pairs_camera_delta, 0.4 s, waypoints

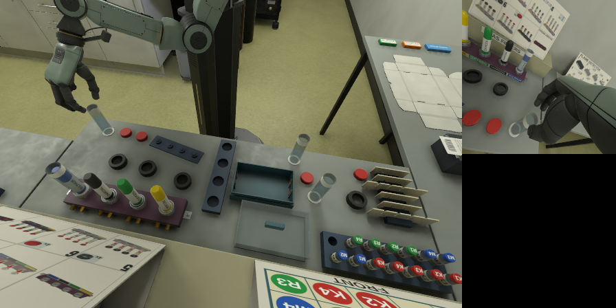R -466 -171 682, -2 58 82, -44 73 -53, 44, tips 19 24 149, 30 88 150, 9 87 150, -14 48 79. Base. Camera 622, 2 -57 -82

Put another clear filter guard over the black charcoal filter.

position x=-1 y=+16 z=+23 rotation rx=+0.3 ry=+0.4 rz=+0.4 grip=+1 thumb thumb_x=+0 thumb_y=+1 thumb_z=+0 index index_x=+0 index_y=-2 index_z=+0 middle middle_x=+0 middle_y=-1 middle_z=+0 ring ring_x=+0 ring_y=+0 ring_z=-1 | base forward=+0 left=+0 turn_left=+0.0
